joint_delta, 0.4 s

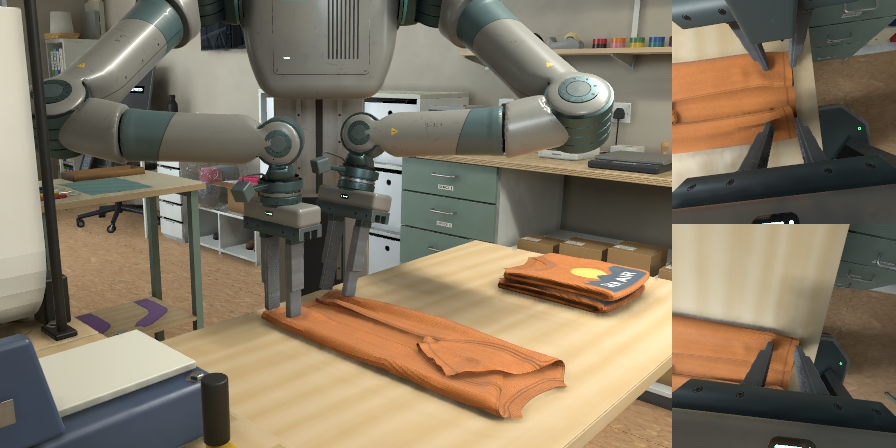R joints 56 27 -90 113 -124 88 -46, 449 -72 27, 0 0 -100, -73 -69 0, 39. L joints 60 25 -107 129 36 -80 66, 371 20 31, 17 -18 -97, -72 -69 0, 40. Torso joints 842. Base. Camera 1432 -39 388, -97 5 -23, 5 100 0

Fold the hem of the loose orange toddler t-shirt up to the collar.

R498500501499497500507500 L500501497496497510487497 B500500500
